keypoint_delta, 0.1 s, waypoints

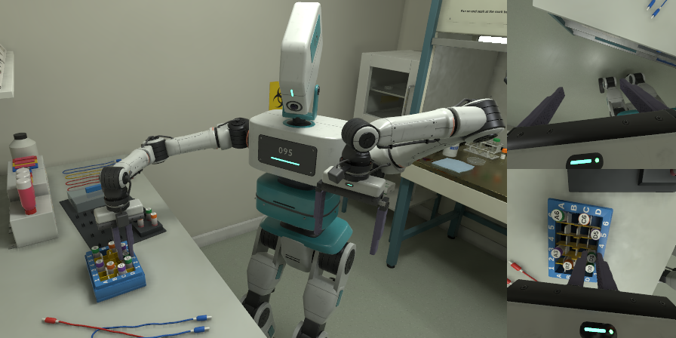R -381 700 919, 0 100 0, 86 0 51, 20. L 227 501 729, 0 100 0, -83 0 56, 128. Base. Camera 781, 1 41 91, 100 -2 0

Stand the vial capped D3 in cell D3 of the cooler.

R500500501494500495506500502 L499500500 B500500500
